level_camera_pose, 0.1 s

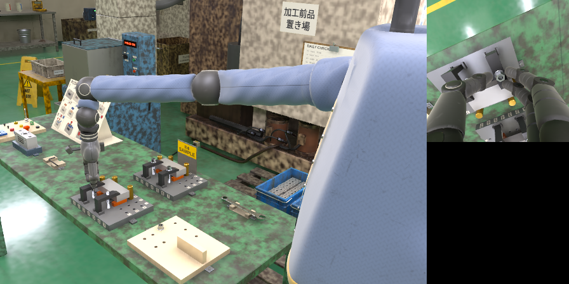R -430 740 1376, -3 100 9, -35 -9 93, 22, tips 0 -22 177, 15 24 178, -15 21 178. Base. Camera 825, 1 38 92, 100 -4 0
R392685594497600509465491593022t500500500i500500500m500500500 B500500500

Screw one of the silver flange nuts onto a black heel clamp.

R393685595496600507446492584023t500499500i500498500m500501500
